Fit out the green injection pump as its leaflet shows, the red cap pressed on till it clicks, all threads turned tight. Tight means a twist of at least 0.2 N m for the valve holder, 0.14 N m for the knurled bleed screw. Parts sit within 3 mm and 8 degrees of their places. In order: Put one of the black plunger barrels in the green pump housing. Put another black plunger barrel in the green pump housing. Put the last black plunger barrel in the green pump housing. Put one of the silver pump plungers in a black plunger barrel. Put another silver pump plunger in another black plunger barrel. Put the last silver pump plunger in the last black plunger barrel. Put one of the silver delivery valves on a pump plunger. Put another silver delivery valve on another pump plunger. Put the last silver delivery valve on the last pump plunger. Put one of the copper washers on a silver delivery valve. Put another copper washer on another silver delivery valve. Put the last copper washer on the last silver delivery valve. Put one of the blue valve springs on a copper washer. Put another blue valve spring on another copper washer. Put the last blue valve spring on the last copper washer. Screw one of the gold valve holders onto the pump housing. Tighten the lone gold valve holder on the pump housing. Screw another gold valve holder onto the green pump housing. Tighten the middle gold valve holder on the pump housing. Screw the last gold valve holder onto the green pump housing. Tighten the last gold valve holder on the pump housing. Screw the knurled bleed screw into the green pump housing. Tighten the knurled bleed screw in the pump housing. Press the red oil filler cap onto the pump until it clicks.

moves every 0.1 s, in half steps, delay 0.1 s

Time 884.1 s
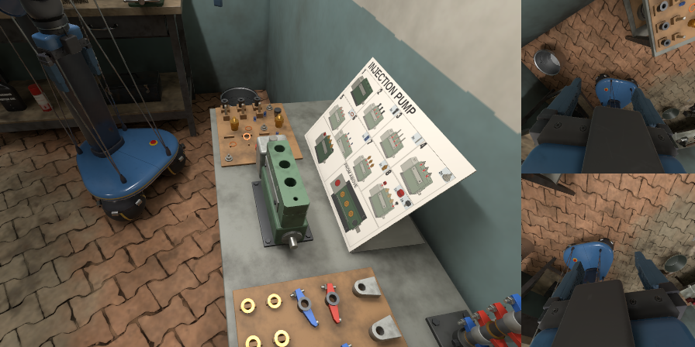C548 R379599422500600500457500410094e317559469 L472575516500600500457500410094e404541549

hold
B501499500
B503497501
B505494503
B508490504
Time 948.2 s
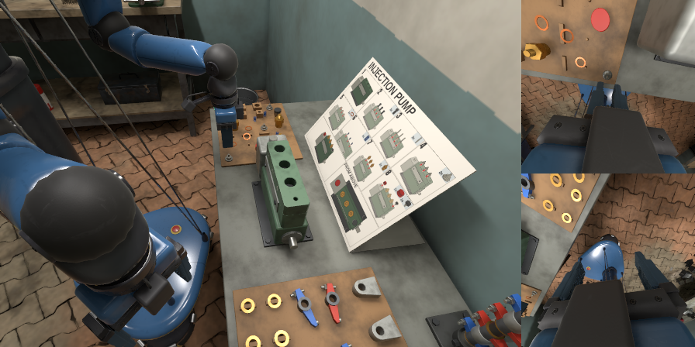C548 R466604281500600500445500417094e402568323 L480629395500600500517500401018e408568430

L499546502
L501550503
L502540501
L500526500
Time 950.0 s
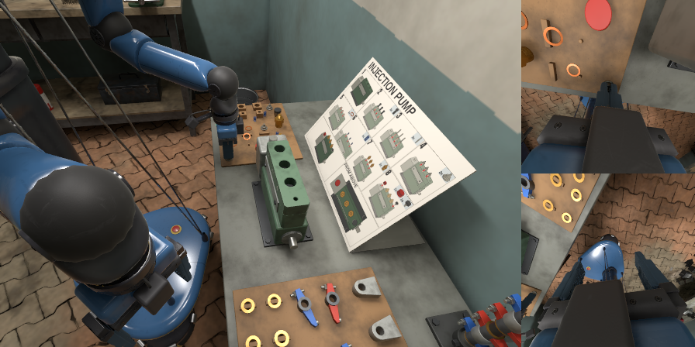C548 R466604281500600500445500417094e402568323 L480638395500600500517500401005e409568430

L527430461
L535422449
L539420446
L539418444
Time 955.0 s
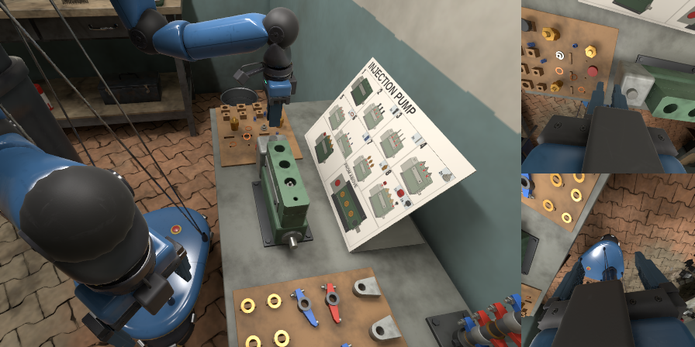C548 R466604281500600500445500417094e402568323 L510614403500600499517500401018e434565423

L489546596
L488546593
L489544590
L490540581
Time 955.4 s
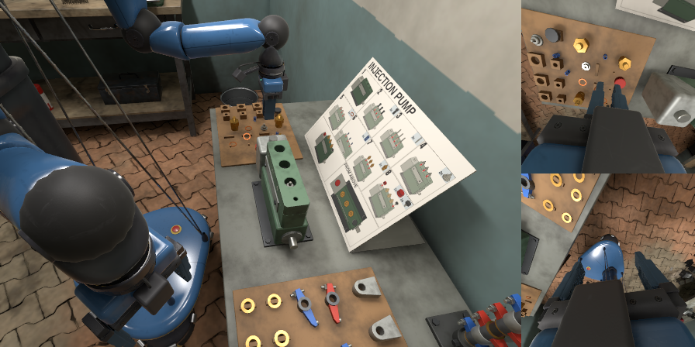C548 R466604281500600500445500417094e402568323 L508624423500600499517499401018e428567427

L492528563
L494518540
L498510518
hold
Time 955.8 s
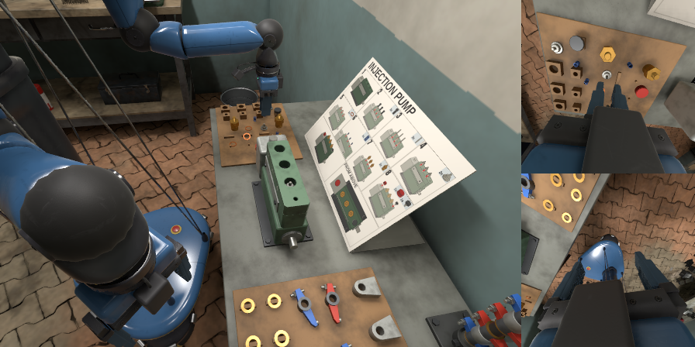C548 R466604281500600500445500417094e402568323 L506629433500600500517500401018e427567429

hold
L500498500
hold
hold
L499516502
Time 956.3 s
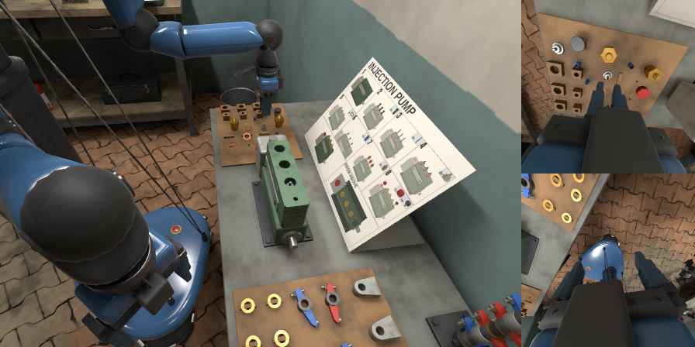C548 R466604281500600500445500417094e402568323 L506628433500600500517500401018e427567429

L498534499
L498546499
L500550500
L500542500
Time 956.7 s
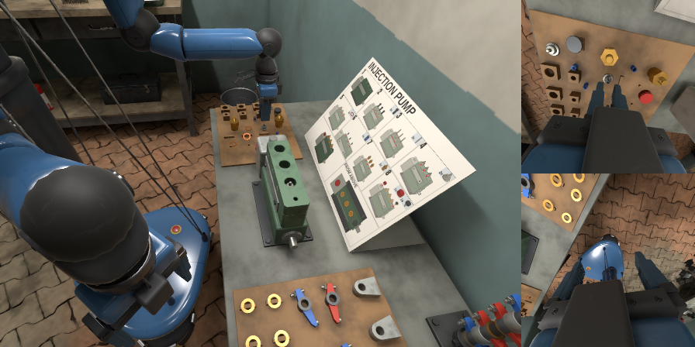C548 R466604281500600500445500417094e402568323 L506636433500600500517500401018e428567429

L500526500
L500512500
hold
hold
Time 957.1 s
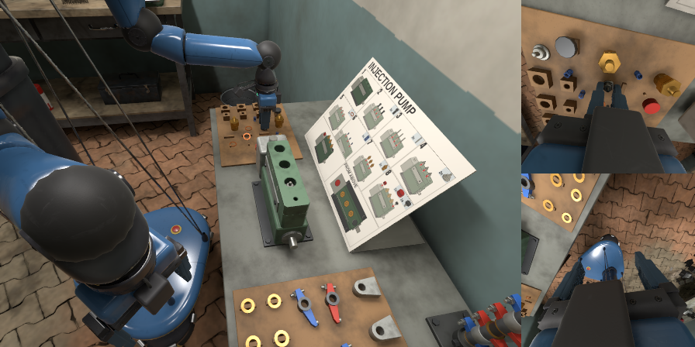C548 R466604281500600500445500417094e402568323 L506642433500600500517500401018e428567429

L500498500500498500482
hold
L500500500
hold
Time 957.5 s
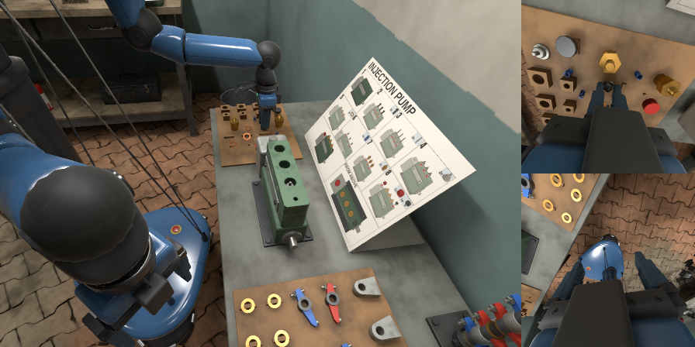C548 R466604281500600500445500417094e402568323 L506642433500600500518500402006e428567429

hold
hold
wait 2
L501484496
L501466490
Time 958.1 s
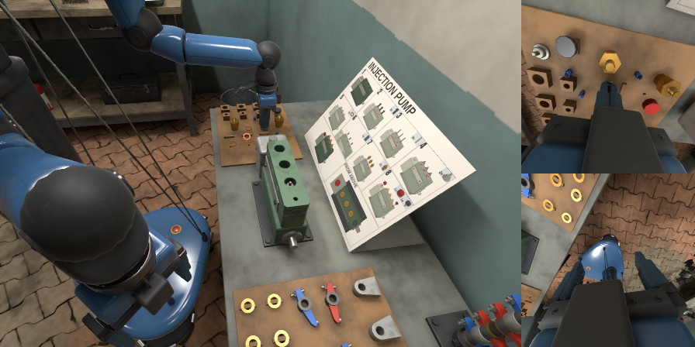C548 R466604281500600500445500417094e402568323 L506641433500600500518500402005e428567429

L503452467
L505444444
L508438431
L508438424
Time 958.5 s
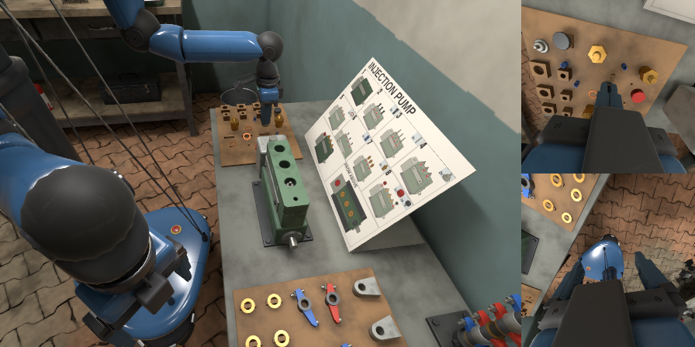C548 R466604281500600500445500417094e402568323 L507630424500600500518500402005e428567427

L509438422
L509436421
L509436421
L509438421
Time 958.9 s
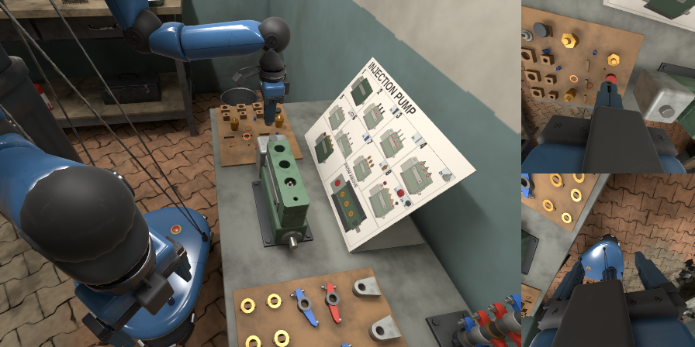C548 R466604281500600500445500417094e402568323 L510615405500600500518500402005e433566423

L510444419
L510450414
L509458410
L510464406
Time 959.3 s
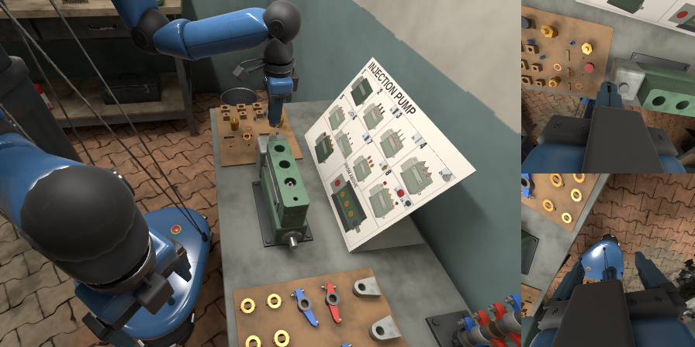C548 R466604281500600500445500417094e402568323 L512604389500600500518500402005e440563416

L511478404
L512490402
L510496406
L509498416
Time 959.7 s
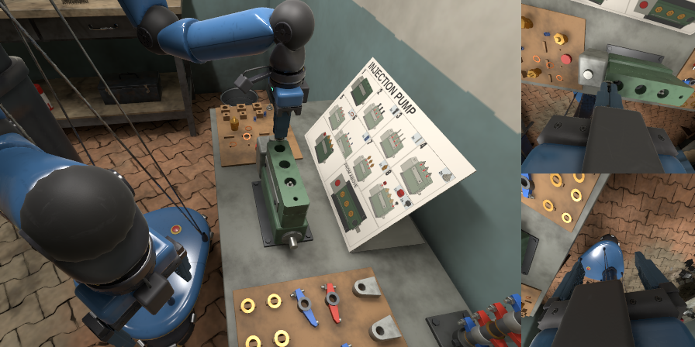C548 R466604281500600500445500417094e402568323 L514601367500600501518501402005e448558406

L508500437
L506500460
L502498482
L499498496
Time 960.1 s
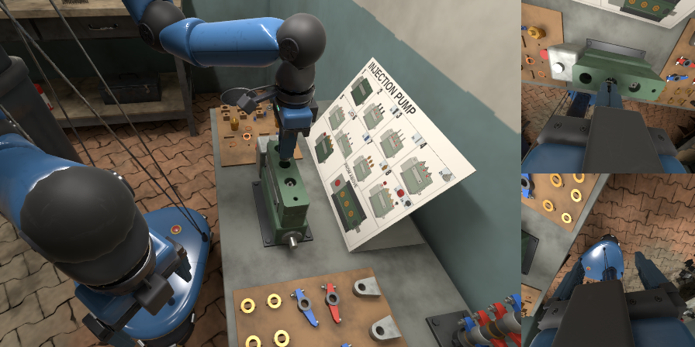C548 R466605280500600500445500417094e402568323 L516601355500600500518500402005e451554400

hold
hold
L500508500
L500516500500502500500
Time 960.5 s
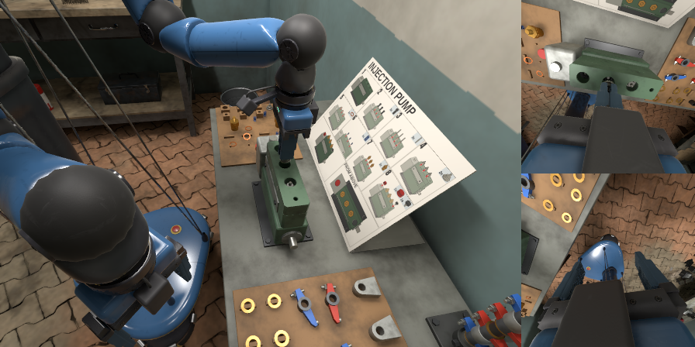C548 R466604281500600500445500417094e402568323 L516601355500600500518500402005e451554400

L500518500
L500518500
L499516502
L499516502
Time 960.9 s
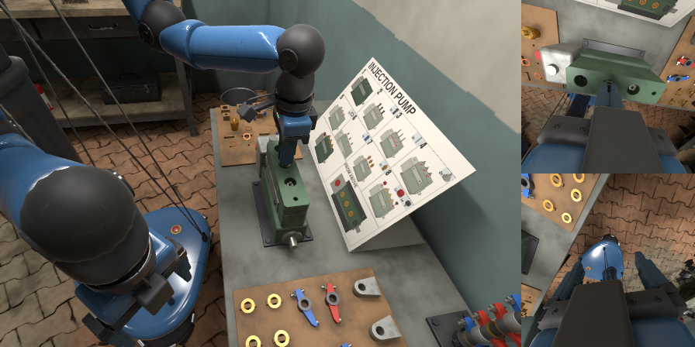C548 R466604281500600500445500417094e402568323 L516605355500600500517500401005e451555401

L500510500
hold
hold
L500498500501500498510
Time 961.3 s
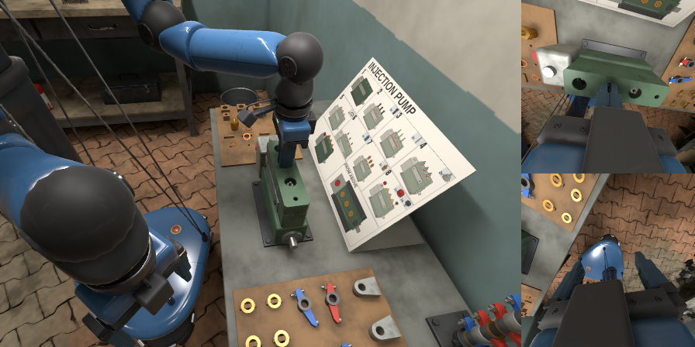C548 R466604281500600500445500417094e402568323 L516607355500600500517500401005e451555401

L500498500501500498508
L500500500500500500500
hold
hold
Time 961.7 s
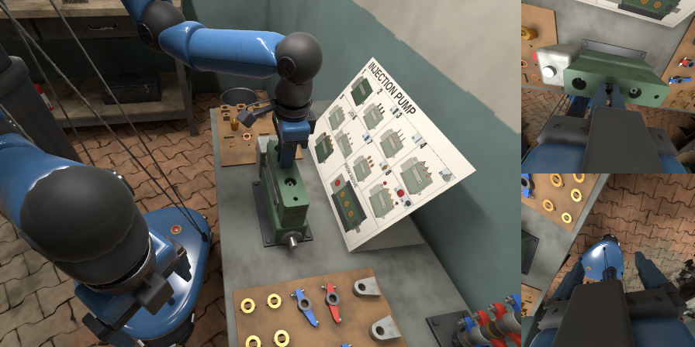C548 R466604281500600500445500417094e402568323 L516607355500600500517500401015e451555401

hold
hold
hold
L499486510
L498474525500500500505
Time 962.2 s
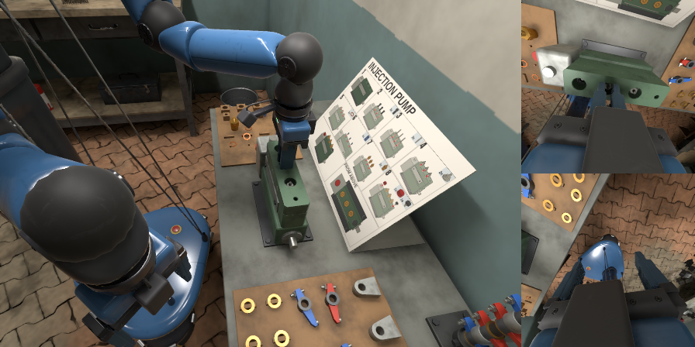C548 R466604281500600500445500417094e402568323 L516605356500600500517500401013e451555401

L498482552
L497494580
L496502599
L496506605
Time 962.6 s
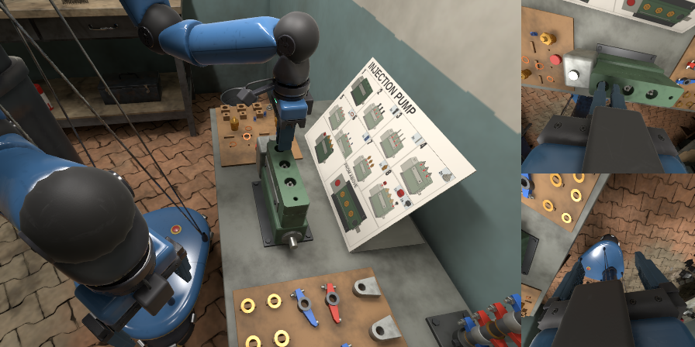C548 R466605281500600500445500417094e402568323 L515603371500600500517500401018e446559409

L496514607
L496522605
L496528605
L496532605
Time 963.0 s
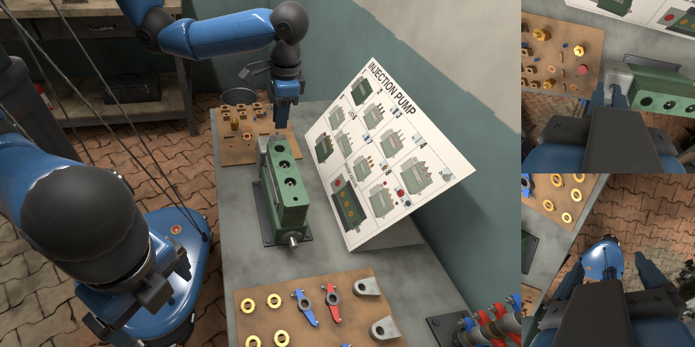C548 R466604281500600500445500417094e402568323 L514608395500600500517500401018e439564419

L496532605
L499532604
L497532603
L496530605
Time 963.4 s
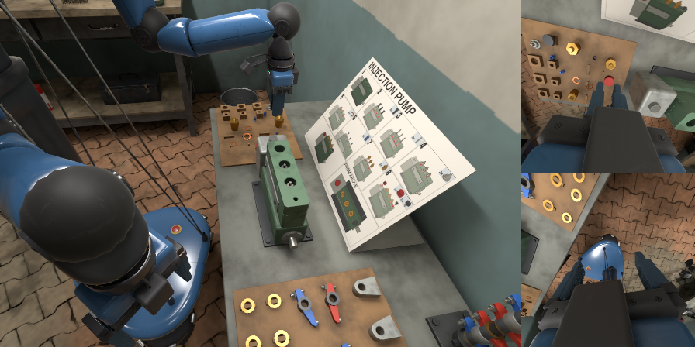C548 R466604281500600500445500417094e402568323 L513616421500600500517500401018e434565426

L496530605
L499530604
L497532603
L497532603
